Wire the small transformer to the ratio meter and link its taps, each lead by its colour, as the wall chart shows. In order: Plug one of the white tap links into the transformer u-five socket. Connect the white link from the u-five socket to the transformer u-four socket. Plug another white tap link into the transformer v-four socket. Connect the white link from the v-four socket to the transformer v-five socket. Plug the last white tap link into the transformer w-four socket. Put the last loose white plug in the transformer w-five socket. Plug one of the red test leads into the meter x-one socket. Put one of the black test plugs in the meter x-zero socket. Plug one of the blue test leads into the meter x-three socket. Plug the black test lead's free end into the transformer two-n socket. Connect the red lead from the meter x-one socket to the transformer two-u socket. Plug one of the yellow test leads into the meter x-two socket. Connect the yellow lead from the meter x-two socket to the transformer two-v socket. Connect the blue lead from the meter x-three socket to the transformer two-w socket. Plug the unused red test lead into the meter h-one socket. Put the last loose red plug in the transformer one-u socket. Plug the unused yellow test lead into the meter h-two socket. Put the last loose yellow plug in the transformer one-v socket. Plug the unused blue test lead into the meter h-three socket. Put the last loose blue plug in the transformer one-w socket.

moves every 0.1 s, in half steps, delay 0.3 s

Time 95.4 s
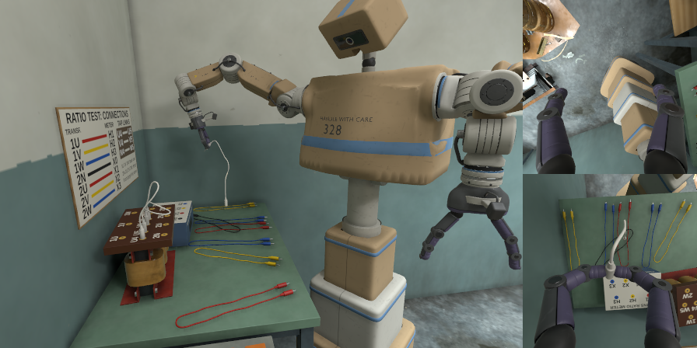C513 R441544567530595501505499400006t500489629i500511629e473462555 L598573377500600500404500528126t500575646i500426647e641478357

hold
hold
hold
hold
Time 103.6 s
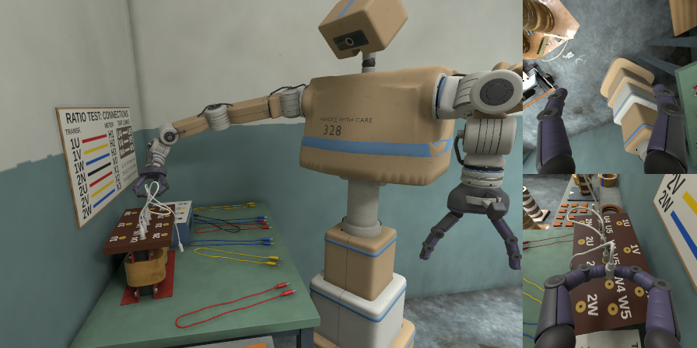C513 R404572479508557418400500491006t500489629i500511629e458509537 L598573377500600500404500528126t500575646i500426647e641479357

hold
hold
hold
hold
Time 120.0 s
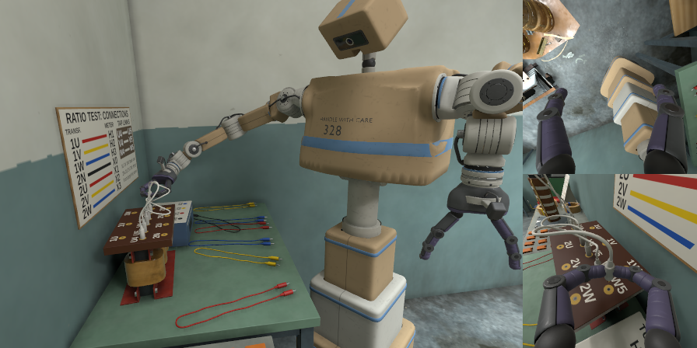C513 R400574489476536410403500526006t500488629i500510629e471521562 L598573377500600500404500528126t500575646i500426647e641479357

R505506503496500502500
R505504503496500502500
R505506503
R503506502499500502500
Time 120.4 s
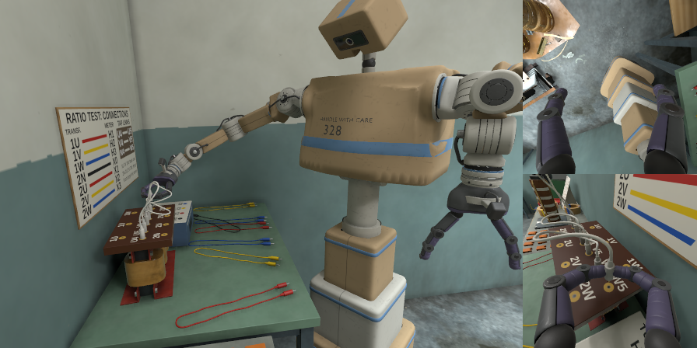C513 R400575490475534409403499526006t500488629i500510629e472523562 L598573377500600500404500528126t500575646i500426647e641479357

R503506499
R503508499
R504508501
R504508501
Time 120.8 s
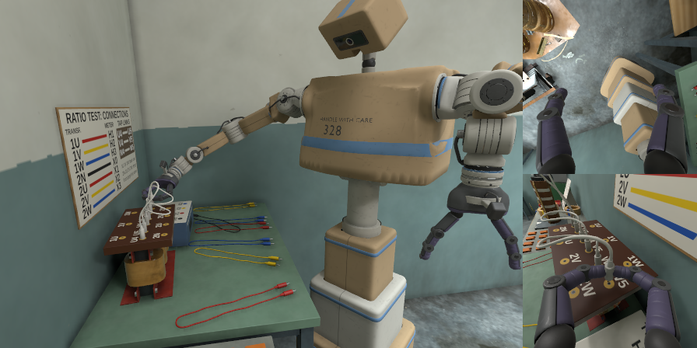C513 R401577491475532409403499526006t500488629i500510629e472525561 L598573377500600500404500528126t500575646i500426647e641479357

R504508501
R506508499
R504510501
R504512501
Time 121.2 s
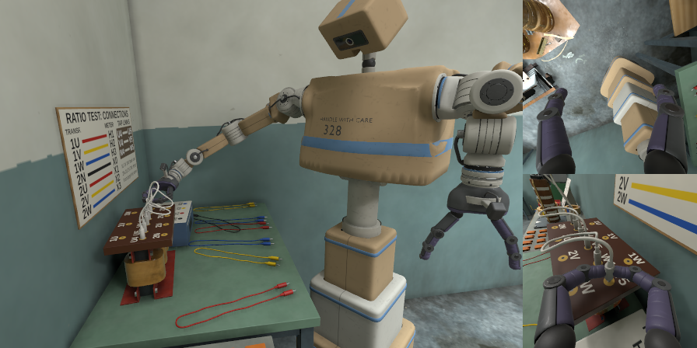C513 R401580491475532408403499526006t500488629i500511629e472526559 L598573377500600500404500528126t500575646i500426647e641479357

R504512501
R506516502
R506518502
R506520502
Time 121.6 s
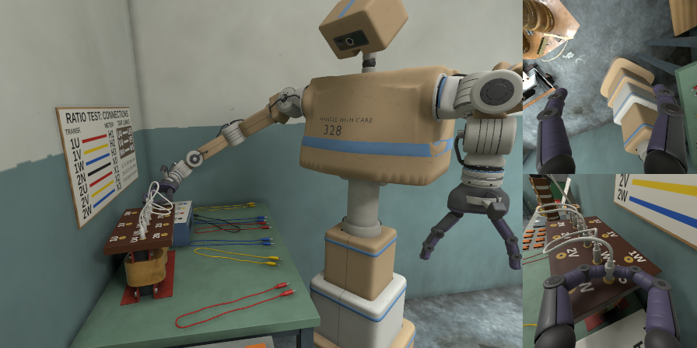C513 R400581490475531408403498526006t500488629i500511629e472528558 L598573377500600500404500528126t500575646i500426647e641479357

R506520502
R502498501500500500500
hold
R502498501
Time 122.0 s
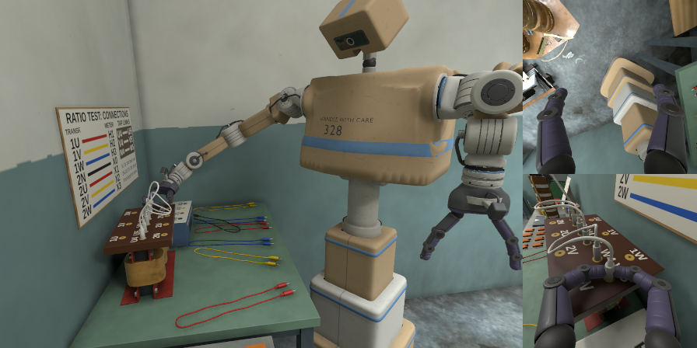C513 R400583490475531408403498526006t500488628i500511629e471529556 L598573377500600500404500528126t500575646i500426647e641479357

hold
hold
hold
hold
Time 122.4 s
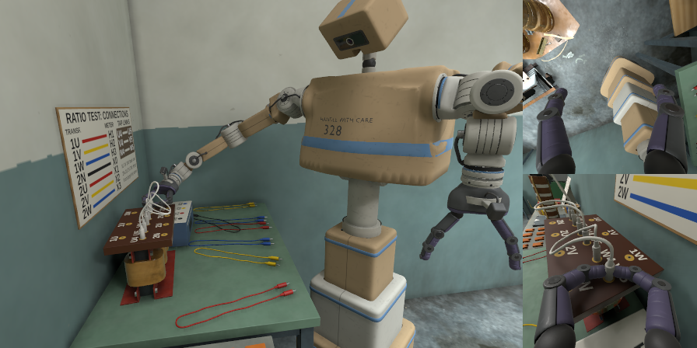C513 R400583490475531408403498525006t500488629i500511629e471529556 L598573377500600500404500528126t500575646i500426647e641479357

R503496502
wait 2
Rt500511493i500481488
Rt500504498i500493497
Rt500499500i500501500
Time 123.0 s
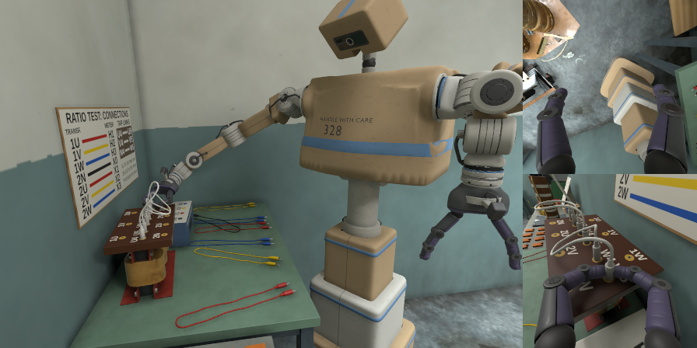C513 R400583490475531408403498526006t500488629i500511629e471529557 L598573377500600500404500528126t500575646i500426647e641479357

Rt500497500i500503500
Rt500495500i500504500
Rt500492500i500509500
hold
Rt500497500i500505500
Rt500500501
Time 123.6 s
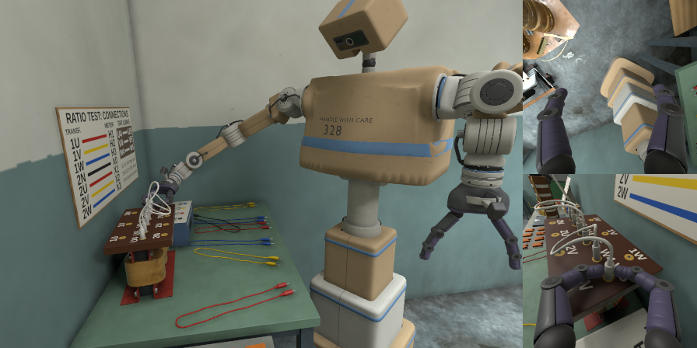C513 R400583490475531408403498526013t500484629i500513630e472529557 L598573377500600500404500528126t500575646i500426647e641479357

hold
hold
hold
hold
R504492505
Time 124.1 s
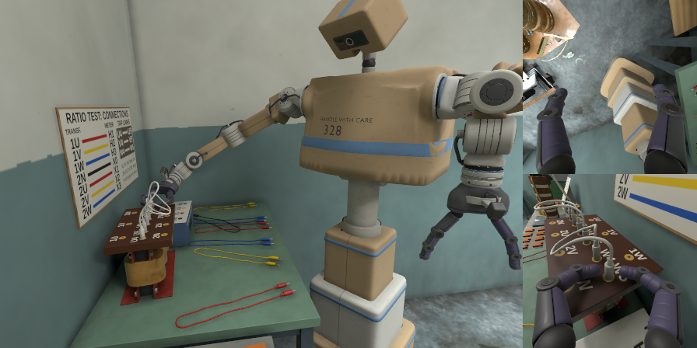C513 R400583490475531408403498526025t500479630i500521630e472529557 L598573377500600500404500528126t500575646i500426647e641479357

R506490512
R510484524
R514478536
R518472551
R522468559
R528470558501494506500
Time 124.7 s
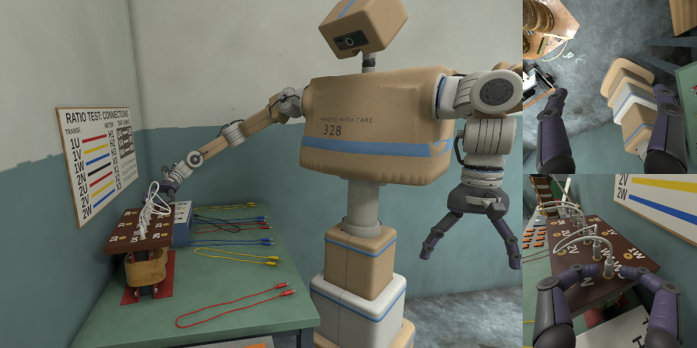C513 R401581494475531408403498526025t500479630i500521630e473526561 L598573377500600500404500528126t500575646i500426647e641479357

R533476551502488511500
R538488536504482519500
R544498518506476526500
R548508504509470533500
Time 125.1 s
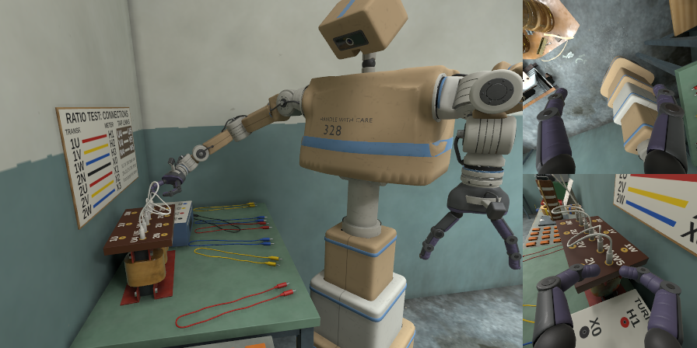C513 R405576505476532408403496525025t500479630i500521630e476522569 L598573378500600500404500528126t500575646i500426647e641479357

R550514498511466537500
R552516495508466537500
R552516495508466537500
R553516497507464539500
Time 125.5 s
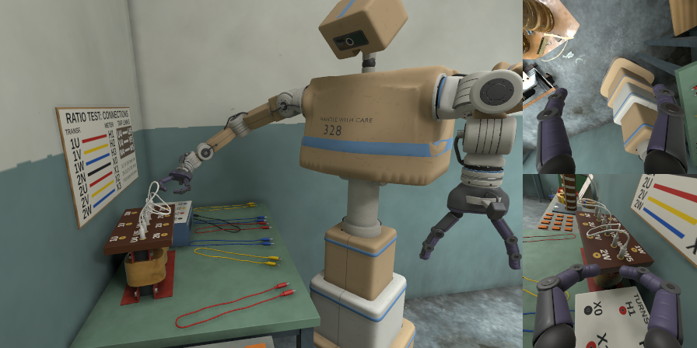C513 R413576510485533407403478508025t500479630i500521630e478519572 L598573377500600500404500528126t500575646i500426647e641479357

R552516499506464538500
R552518502506464538500
R554516503504464537500
R554516506503464538500
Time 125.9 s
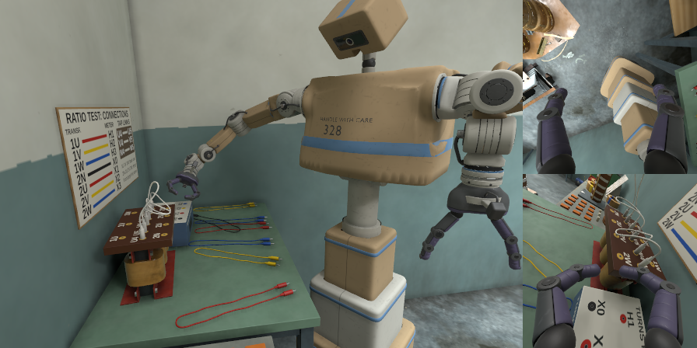C513 R425581509501537407417448479025t500479630i500521630e477517572 L598573377500600500404500528126t500575646i500426647e641479357

R554516506500464539500
R554518510500462539500
R554516510498462538500
R554516513497464537500
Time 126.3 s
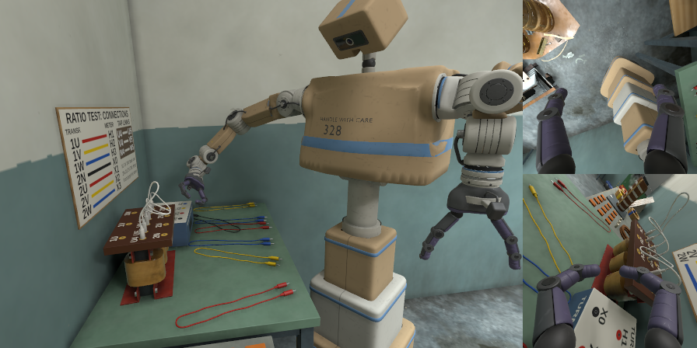C513 R435585509512540409439431461025t500479630i500521630e476515572 L598573377500600500404500528126t500575646i500426647e641479357

R556516514496462538500
R554516517494462537500
R554518517494462537500
R552516519492464536500
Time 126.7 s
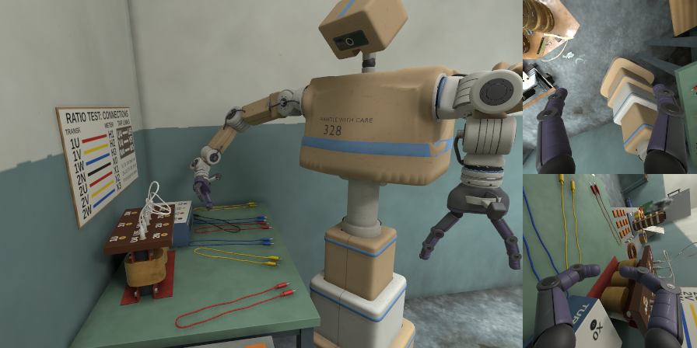C513 R446590511524544414472418450025t500479630i500521630e475513572 L598573377500600500404500528126t500575646i500426647e641479357

R554516520491462538500
R553516522490462536500
R552516523491462535500
R552518523491462535500
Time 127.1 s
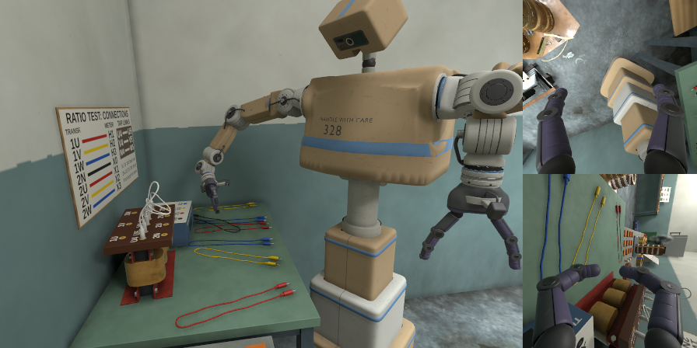C513 R457595515534548419510413452025t500479630i500521630e475511572 L598573377500600500404500528126t500575646i500426647e641479357

R551516525489460534500
R551516525488458535500
R548516526487460533500
R547516527487458533500
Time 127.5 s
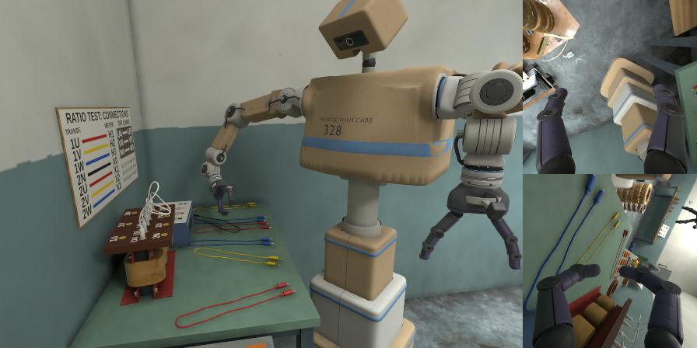C513 R467599520542552426543416466025t500479630i500521630e475509572 L598573377500600500404500528126t500575646i500426647e641479357

R545514526487458530500
R542514527487458530500
R544514528486456527500
R541514528486456527500
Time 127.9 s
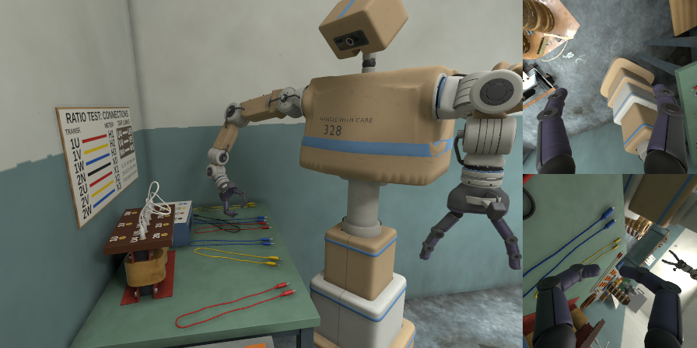C513 R477603526550557434569428491025t500479630i500521630e475508572 L598573377500600500404500528126t500575646i500426647e641479357

R538512529486456527500
R536512529486456524500
R533512530485454521500
R531510529485454521500
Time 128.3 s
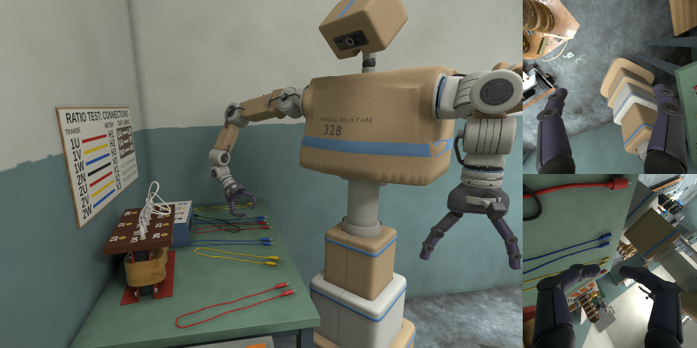C513 R486607532557561445581444521025t500479630i500521630e474508572 L598573377500600500404500528126t500575646i500426647e641479357

R530510530485454521500
R529510532485452519500
R527510531486452517500
R525512531484450516500
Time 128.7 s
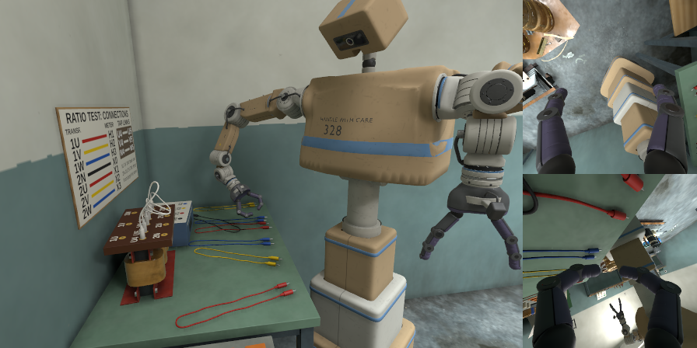C513 R493610539562566457576462552025t500479630i500521630e474509572 L598573377500600500404500528126t500575646i500426647e641479357

R522512532485452514500
R517514531485452514500
R516514530485452511500
R517514531486450510500
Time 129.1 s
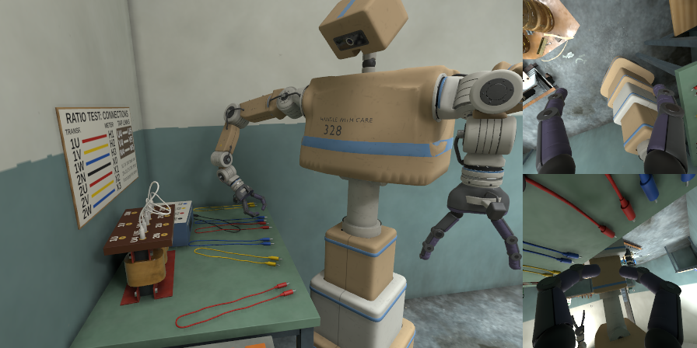C513 R498613546566570472557479580025t500479630i500521630e474510571 L598573377500600500404500528126t500575646i500426647e641479357

R516512530488452511500
R513510523489462509500
R511508520491470506500
R509504511495482504500
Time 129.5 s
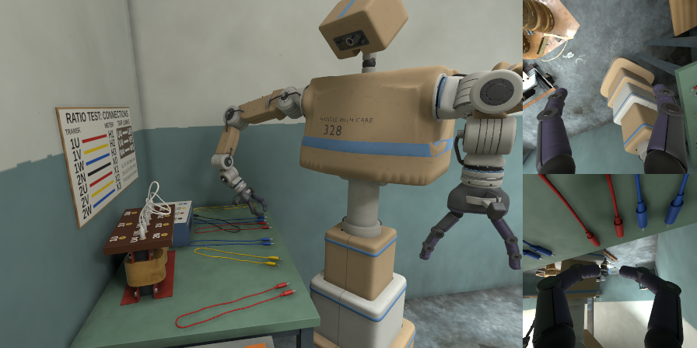C513 R501617553567574488526493596025t500479630i500521630e473512570 L598573377500600500404500528126t500575646i500426647e641479357

R505500506498490503500
hold
hold
hold
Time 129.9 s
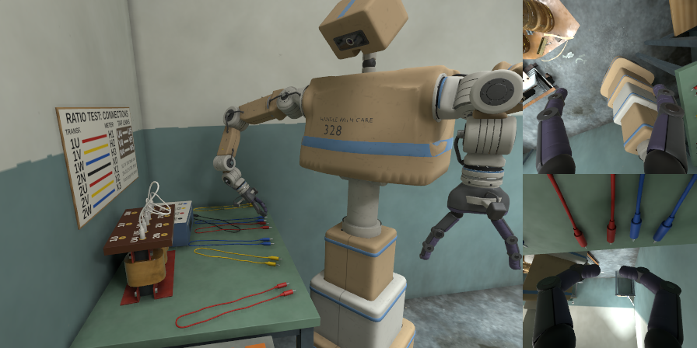C513 R503619557565576497504500600025t500479630i500521630e473512569 L598573377500600500404500528126t500575646i500426647e641479357

hold
hold
R501500498
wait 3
R510504500
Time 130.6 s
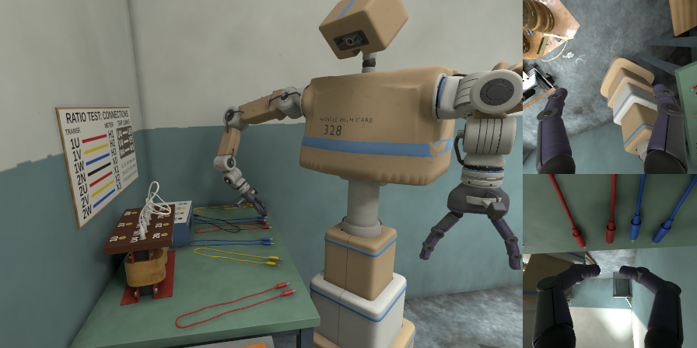C513 R503619558564577499502500600025t500479630i500521630e473512569 L598573377500600500404500528126t500575646i500426647e641479357

R523512499500502500500
R537524499500504500500
R546532497500504500500e498522489
R541536497500504500500
R524534497
